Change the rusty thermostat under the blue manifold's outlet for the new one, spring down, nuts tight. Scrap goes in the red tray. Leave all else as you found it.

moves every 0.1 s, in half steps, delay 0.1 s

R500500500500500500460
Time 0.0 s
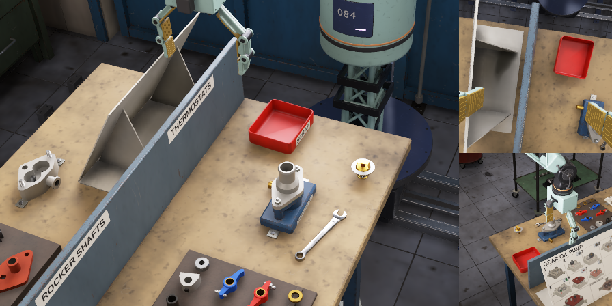C543 R465759600500600500590500456176e519599673

R507500493500520500460
R519500484500552500460
R535504471500572500460
R548508461500576500460
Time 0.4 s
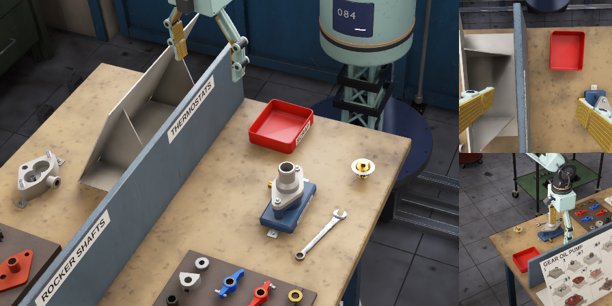C543 R467759598500600500577500436142e519599672

R555512454500572500460
R558514453500572500460
R557516455498572499460
R558516453498572499469
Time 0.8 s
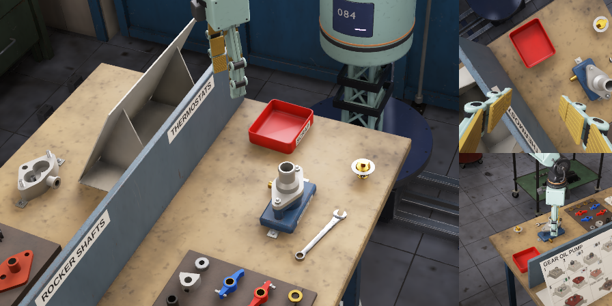C543 R479762588499600501534501406084e524601666

R555516454498572499500
R555518454498572499500
R555520454498574499500
R555520454497574498500
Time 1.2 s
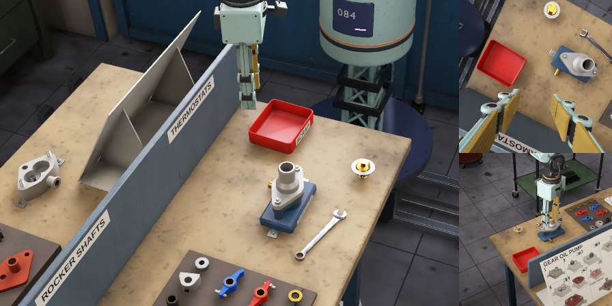C543 R490765579499600501482501402060e530603659

R555520454497572498500
R557524455498572499500
R557528455498574499500
R557532455497576500500
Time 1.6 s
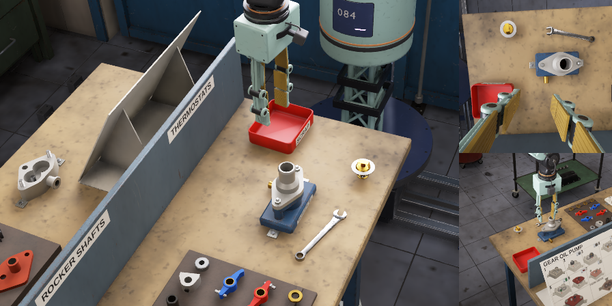C543 R502770569500600501435501424060e534607652

R553532457497576500500
R545536461498576499500
R529534474497578498500
R515526489497566498500
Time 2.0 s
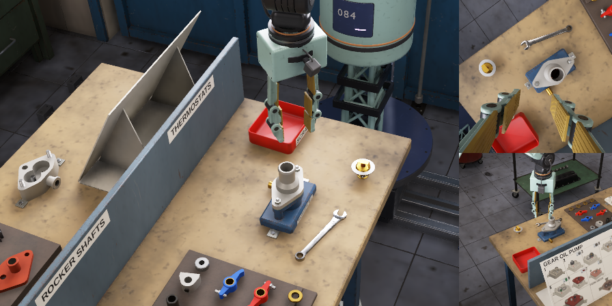C543 R512776562499600501407500463060e540612644

R505514496498536499500
R501504498498510499500
hold
hold
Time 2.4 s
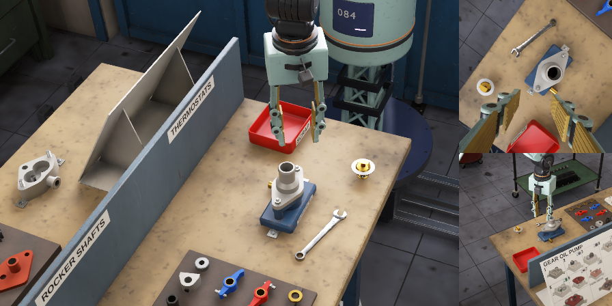C543 R514780560500600500400500493060e540614641

hold
R497514498500500500462
R495534494
R493568490500502500500
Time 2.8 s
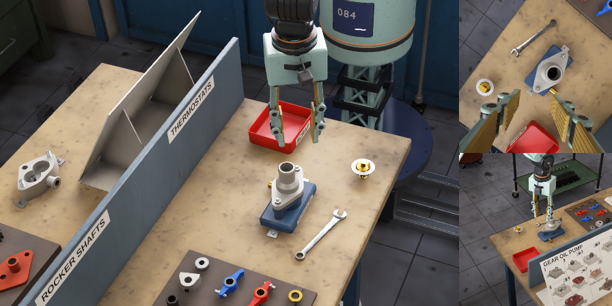C543 R513781560500600500400500493060e540615641

R494590491
R496588495
R498568499
R499538502
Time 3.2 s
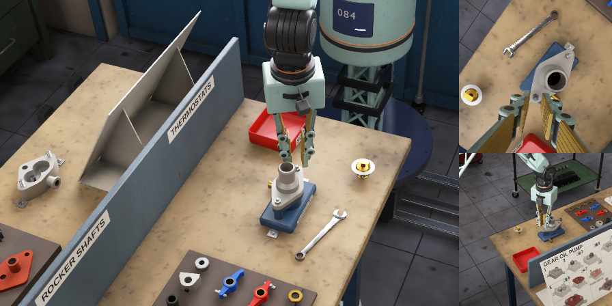C543 R512798558500600501400501493022e536624633

R500522500
R500510500
hold
hold
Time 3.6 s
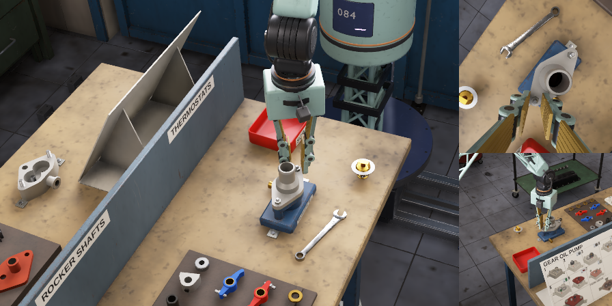C543 R512802558500600500400500493022e536627630

R500504500500500500485
hold
hold
hold
hold
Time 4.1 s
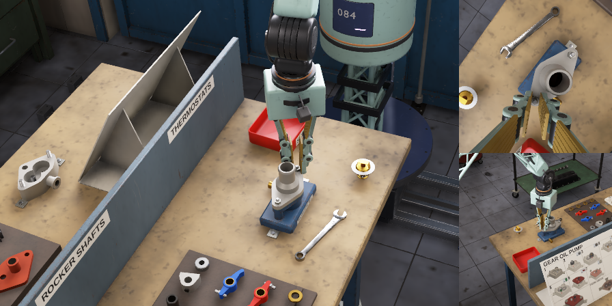C543 R512802558500600500400500493013e536627630

hold
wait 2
R500502500500466500500
R500500500500430500500
R500498500500412500500
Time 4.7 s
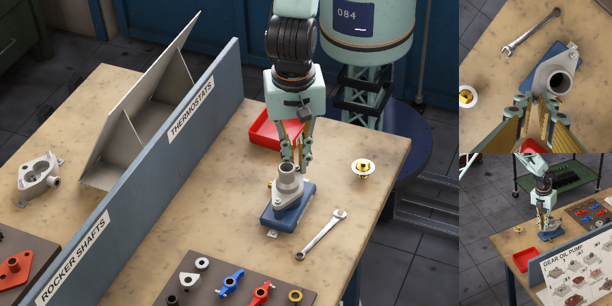C543 R512802558500600500401500486012e536627630

R500498500500414500500
R500498500500414500500
R500498500500414500500
R500498500500414500500
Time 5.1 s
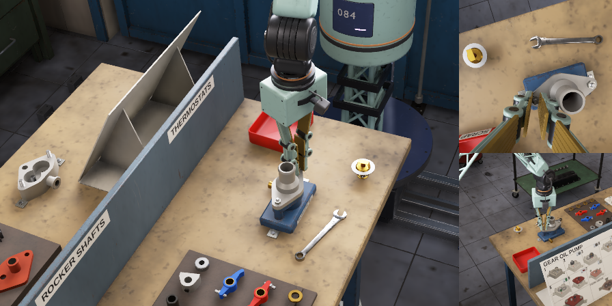C543 R512802558500600500428500430012e536627630

R500498500500414500500
R500498500500414500500
R500498500500414500500
R500498500499414502500
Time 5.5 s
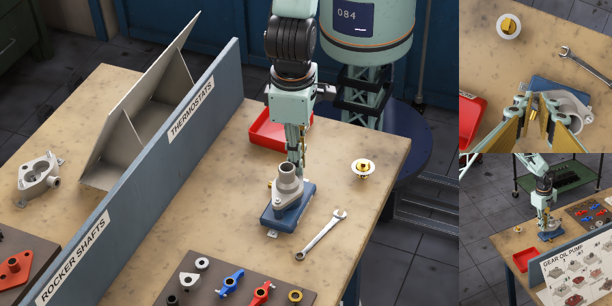C543 R512802558501600500482500402012e535627630

R500498500499414502500
R500498500500414500500
R500498497501414498500
R498498499500414500500
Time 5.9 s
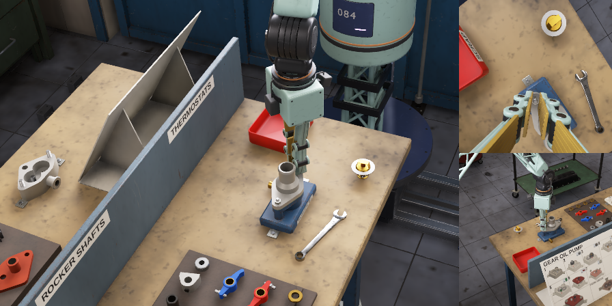C543 R512802558500600500543500410012e536626631

R500498500499416502500
R500498500498414503500
R501498498500414500500
R501498498500414500500
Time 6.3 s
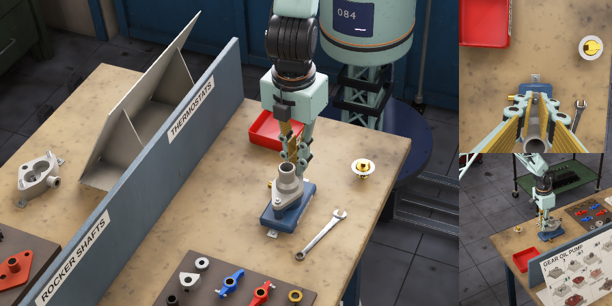C543 R512802558500600500587500451012e536626630

R498498499500414500500
R500498500499414502500
R498498499500414500500
R501498498500414500500
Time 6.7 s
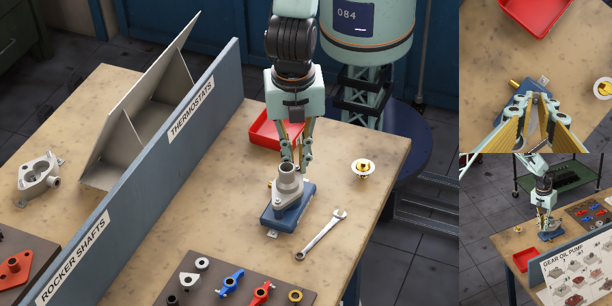C543 R512802558500600500599500511012e536627630

R500498500500414500500
R500498500499414502500
R500498500499414502500
R501498498500414500500
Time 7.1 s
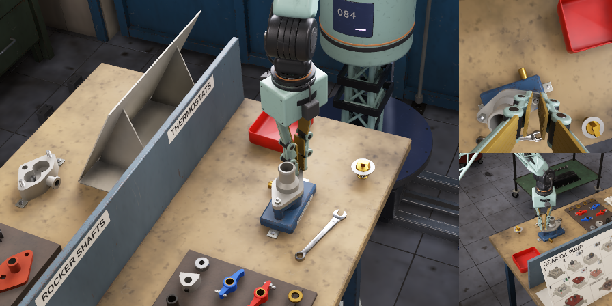C543 R512802558500600500574500567012e536627630

R501498498500414500500
R500498500500414500500
R500498500500414500500
R500498500500414500500
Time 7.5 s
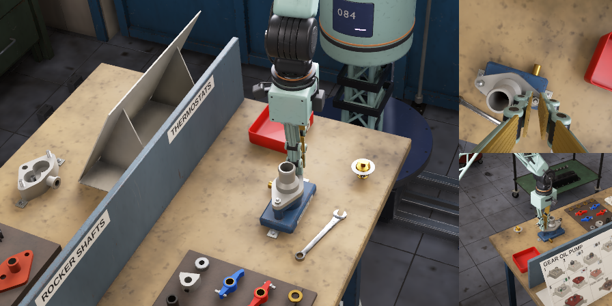C543 R512801558500600500521500598012e536627630

R500498500500414500500
R500498500500414500500
R500498500500414500500
R500498500500414500500
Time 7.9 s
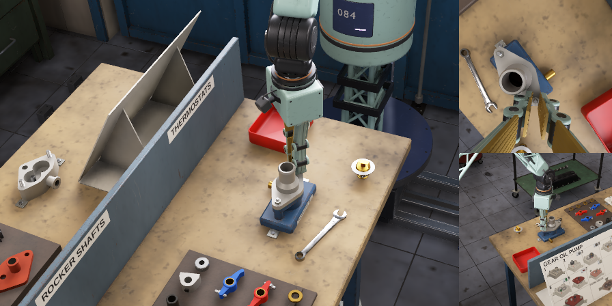C543 R512801558500600500460500592012e536627630

R500498500500416500510
R500498500500436500508
R500498500500468500500
hold
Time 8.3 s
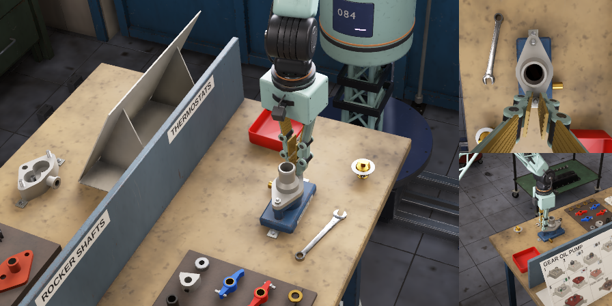C543 R512801558500600500417500556014e536627630

hold
R500500500497522500500
R500500500496552502500
R502498501494574501500
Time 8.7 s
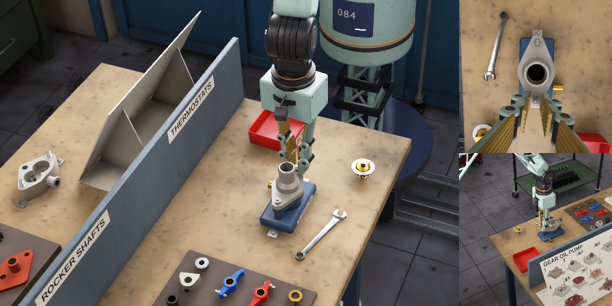C543 R512801558500600500415500553020e536626631

R502498501493580500500
R500498503493582500500
R499498502493580500500
R500498500494580498500
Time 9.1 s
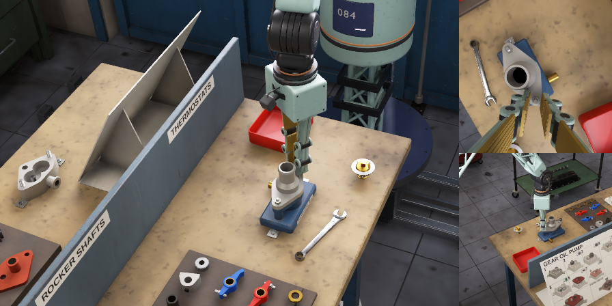C543 R512801558498600495460504591020e537624632

R502500501495582497500
R500500500498584496500
R500500500499584494500
R500500500499584494500
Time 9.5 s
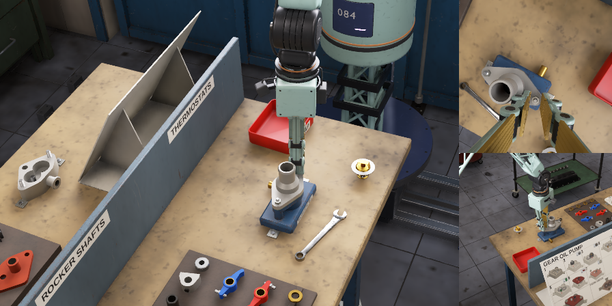C543 R512801559497600493518507598020e537623633

R500500500496586495500
R501502498496586495500
R500500500497586493500
R500500500497586493500
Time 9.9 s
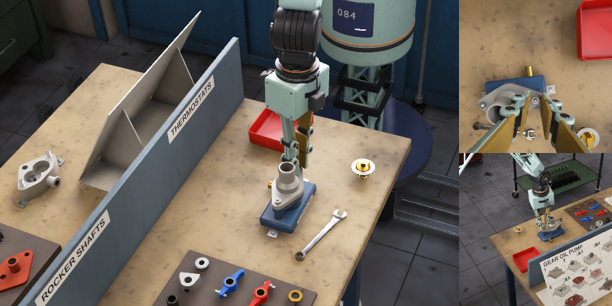C543 R512801559497600494571507570020e537623633

R500500500499586494500
R500500500498586496500
R500500500496586495500
R502500501496586495500
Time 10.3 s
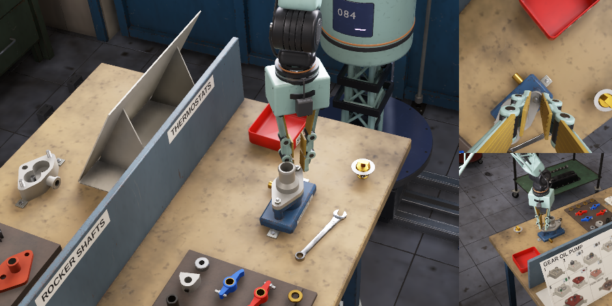C543 R512801558497600494599504515020e537623633

R500498500496586495500
R498502499497586493500
R500500500497584493500
R500500500497586493500
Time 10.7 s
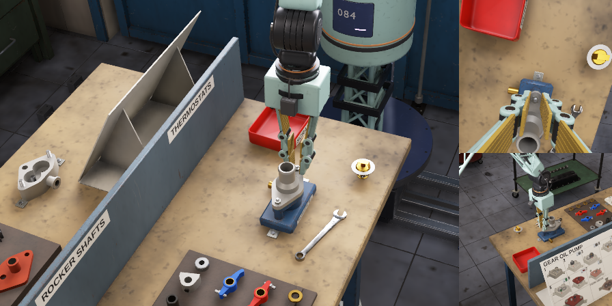C543 R513801558497600494589500454020e537623633

R500500500498586496500
R499500502498586496500
R500500500497586493500
R500500500497586493500
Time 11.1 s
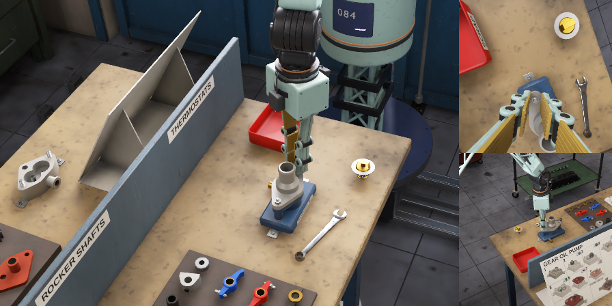C543 R512801559497600494546496411020e537623633

R500500500496586495500
R501500498498586496500
R500500500499584494500
R498502499503584492500
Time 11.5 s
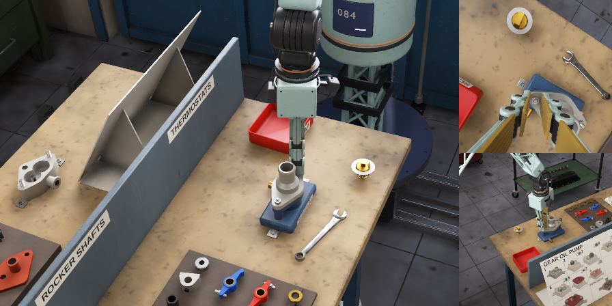C543 R513801559497600494485493401020e537623633

R500502500505582493500
R500502497505582493500
R500502497503582495500
R498502499505570496487
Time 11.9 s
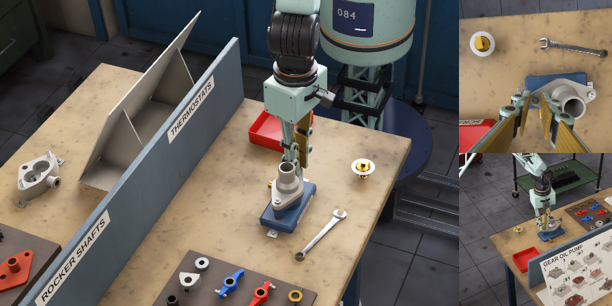C543 R513801558499600498432497427020e536625631

R500500500504540498500
hold
hold
hold
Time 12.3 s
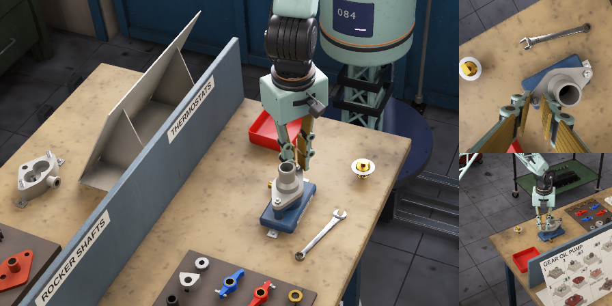C543 R512801558500600501412501453020e536627630

hold
hold
hold
R500500500500488500500
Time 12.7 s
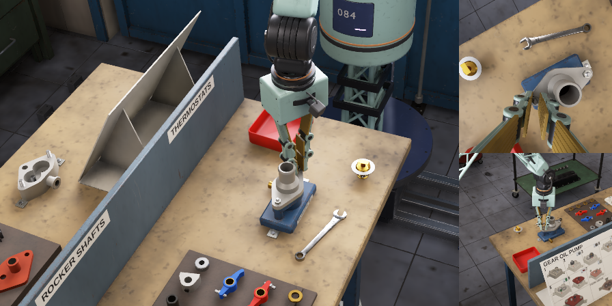C543 R512801558500600500412500453012e536627630

R500500500500458500500
R500500500500430500500
R500500500500418500500
R500500500500416500500
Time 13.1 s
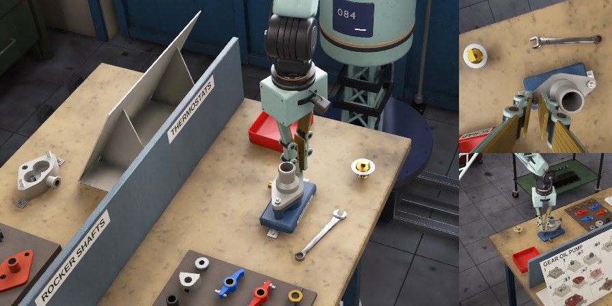C543 R512801558500600500428500431012e536627630

R500500500500414500500
R498500499500412500500
R498500499500414500500
R498500499500414500500
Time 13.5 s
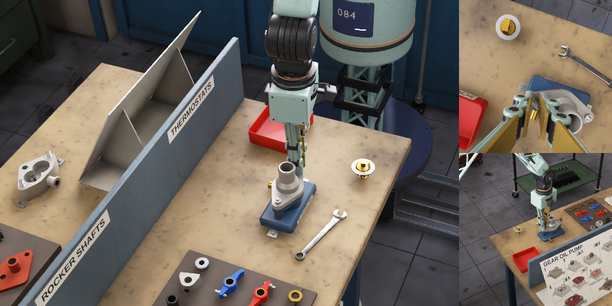C543 R512801558500600500481500402012e536627630

R498500499499414502500
R498500499500414500500
R498500499500414500500
R498500499500414500500
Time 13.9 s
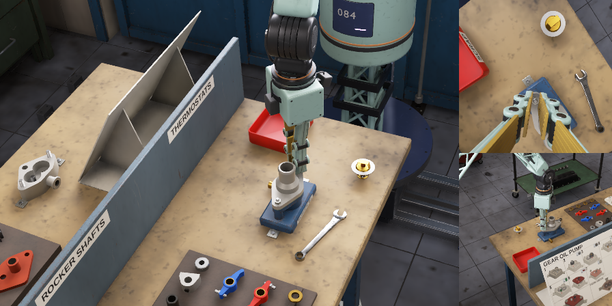C543 R512801558500600500542500409012e536626631

R498500499499414502500
R498500499499414502500
R500500497500414500500
R500500497500414500500
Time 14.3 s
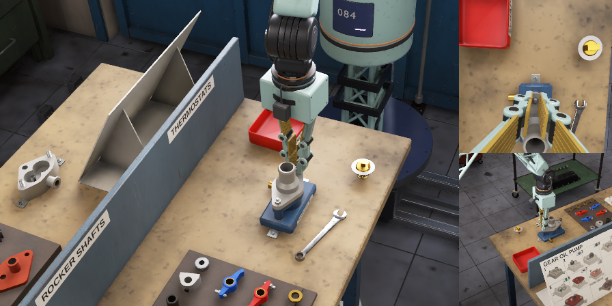C543 R512801558500600500587500451012e536626631

R498500499500414500500
R498500499499414502500
R498500499499414502500
R501500498500414500500
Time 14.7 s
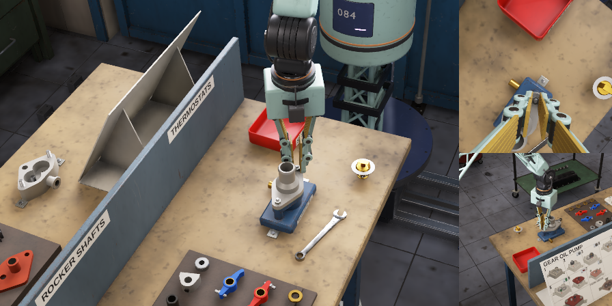C543 R512801558500600501599500511012e536626630

R500500497500414500500
R500500497500414500500
R500500500498414499500
R500500500498414499500
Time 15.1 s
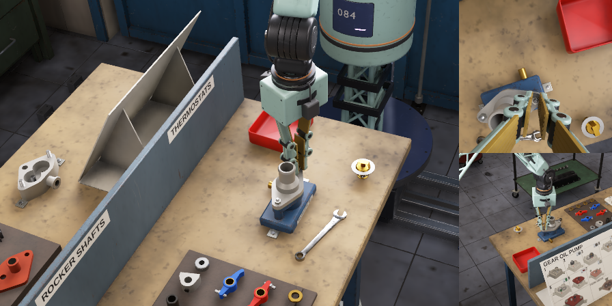C543 R512801558500600501574500567012e536627630

R500500500500412500500
R501500498500414503500
R501500498499414502500
R501500498498414499500
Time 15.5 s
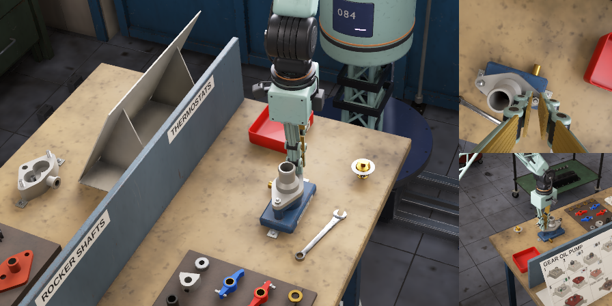C543 R512801558499600501521499598012e536626630

R500500500500412497500
R500500500502414501500
R500500500499414502500
R501500498499414502500
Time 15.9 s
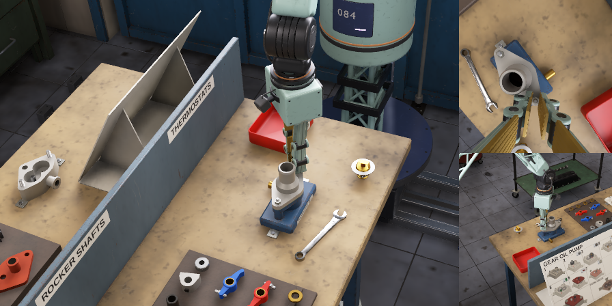C543 R512801558500600500460500592012e536626631

R500500500501414498500
R501500498501436498500
R500500500500468500500
hold
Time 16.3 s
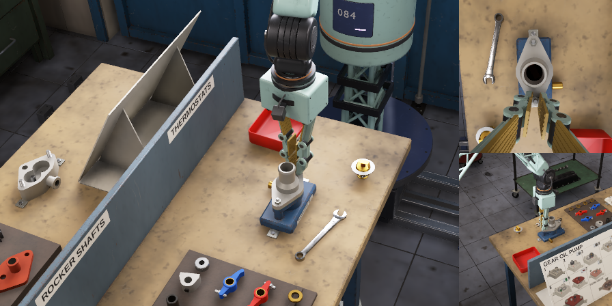C543 R512801558500600501417500556012e536627630

hold
R500500500501502498510
R500500500500500500508
R500500500500500500500
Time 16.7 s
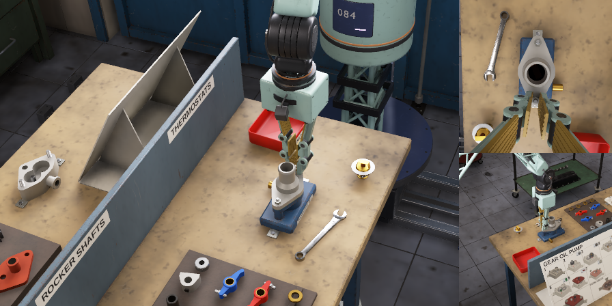C543 R512801558500600500415500553013e536626631

hold
R498500499500508500500
R500500500497536500500
R502498501494564501500
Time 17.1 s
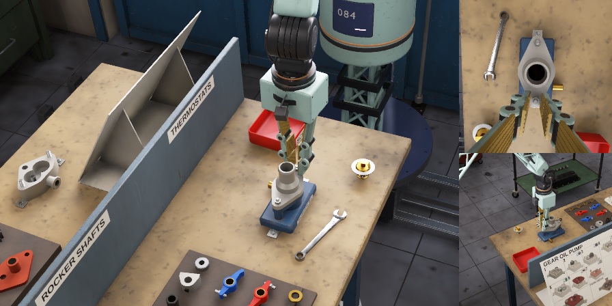C543 R512801558500600500416500554020e536626631

R500498503492578501500
R500498503493580500500
R500498503493580500500
R500498500494582498500
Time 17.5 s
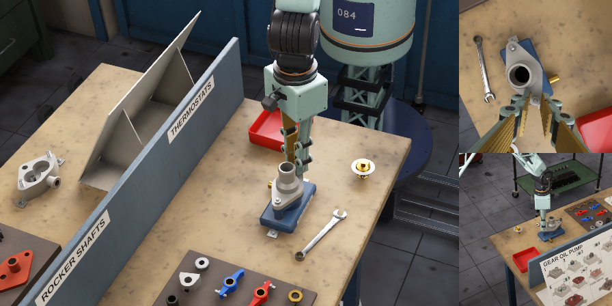C543 R512801559498600496453503588020e537624632

R502498501495582497500
R500502500498582496500
R500502500498584496500
R500500500498586496500
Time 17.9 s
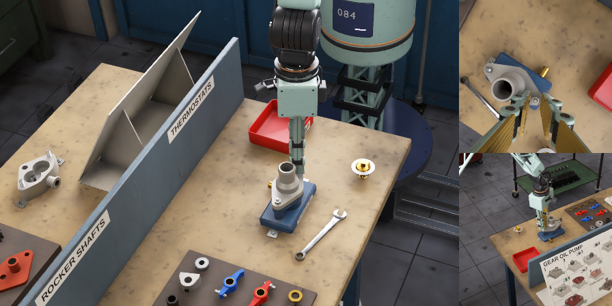C543 R512800559497600494510506599020e537623633

R500500500496586495500
R501500498497584493500
R500500500497584493500
R500500500497586493500
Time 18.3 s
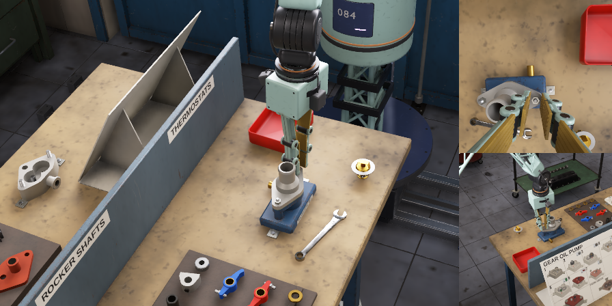C543 R512801559497600494566507575020e537623633

R500500500498586496500
R500500500498586496500
R500500500496586495500
R500500500497586493500
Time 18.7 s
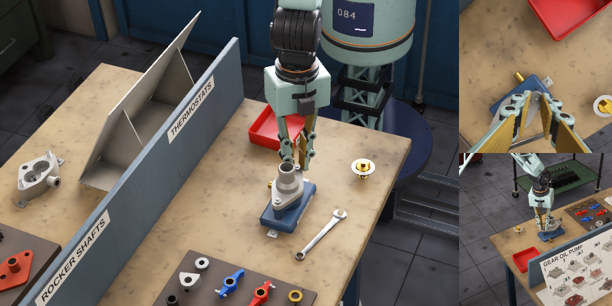C543 R512801558497600494597505523020e537623633

R500500500497586493500
R500500500497586493500
R500500503498586496500
R500500500498586496500
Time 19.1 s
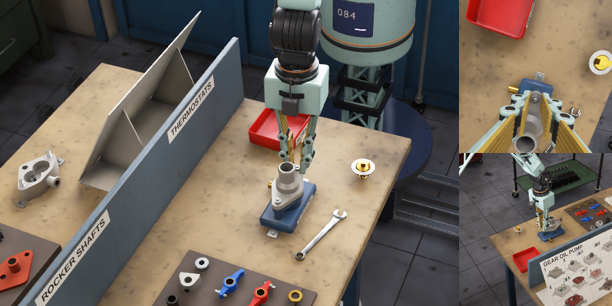C543 R513800559497600494592500461020e537623633

R501500498496586495500
R500498500496586495500
R500500500497586493500
R500502500497586493500
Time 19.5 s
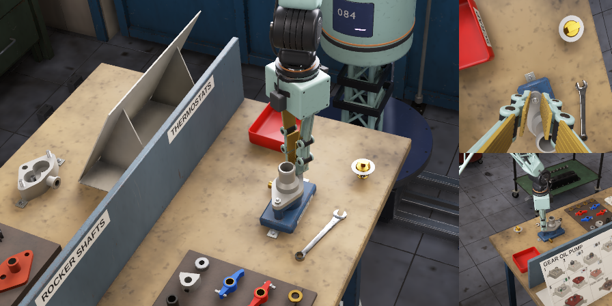C543 R512800559497600494559497419020e537623633

R500500500497584493500
R500500500496584495500
R498500499499586494500
R500502500502584494500
